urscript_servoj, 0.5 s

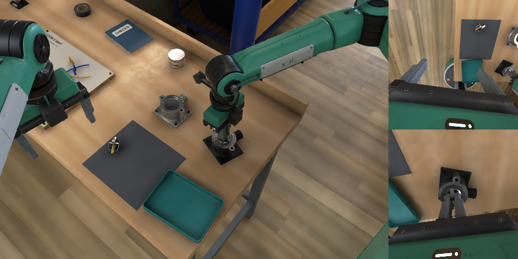R joints 83 30 -96 100 -93 83 -119, 546 -93 66, -9 0 -100, 16 -99 -1, 8. L joints 105 42 -93 88 101 -98 46, 645 255 296, 0 0 -100, 0 -100 0, 110. Torso joints 666. Camera 212 307 823, 43 -38 -82, -66 -75 0
servoj([1.4533, 0.5246, -1.6809, 1.7539, -1.6253, 1.4538, -2.0724]) # right
rq_move(238) # right
servoj([1.8285, 0.7361, -1.6187, 1.5283, 1.7550, -1.7024, 0.8014]) # left
rq_move(0) # left
set_torso([0.666])

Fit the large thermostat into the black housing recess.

servoj([1.4509, 0.5451, -1.6926, 1.8130, -1.7125, 1.4081, -2.0232]) # right
rq_move(255) # right
servoj([1.8275, 0.7346, -1.6190, 1.5249, 1.7548, -1.7023, 0.7994]) # left
